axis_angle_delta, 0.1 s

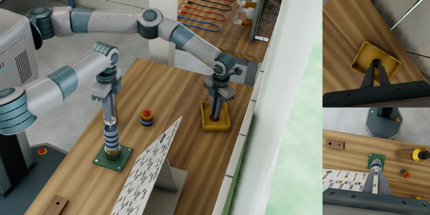R 522 22 225, 0 0 -100, -11 99 0, 16. L 790 400 33, 0 0 -100, 92 -40 0, 15. Base. Camera 1119 -796 1221, -32 65 -69, 89 46 2

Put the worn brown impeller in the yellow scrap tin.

right position: 0.0 0.0 0.0; rotation: 0.91 0.36 0.20 0.1; gripper: 0.0
left position: 0.0 0.0 0.0; gripper: 0.0
base: 0.0 0.0 0.0
